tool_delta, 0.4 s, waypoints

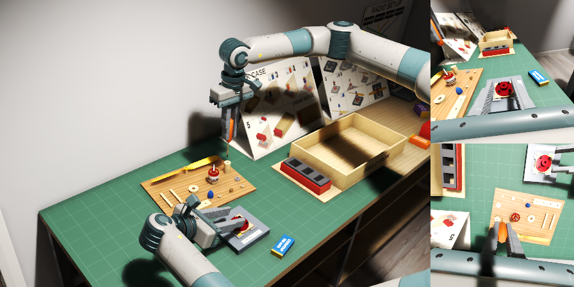R 73 660 1044, 1 100 0, -80 0 -60, 17. L 83 764 791, 70 37 61, 66 0 -75, 45. Base. Camera 835, 3 56 83, 100 -5 0

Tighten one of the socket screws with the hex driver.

R569534480500501444483 L500500500 B500500500
